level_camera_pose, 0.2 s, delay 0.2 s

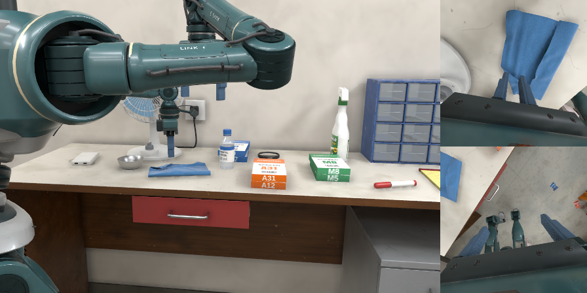R -42 75 906, 0 100 0, 72 0 -69, 110. L -166 307 1273, 1 100 1, 16 0 -99, 22. Base. Camera 469, 0 22 98, 100 -1 0
R490519476500600500572500431110 L458577568501600501516500401022 B500500500

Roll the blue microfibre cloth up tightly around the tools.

L457576567501600500516500401022
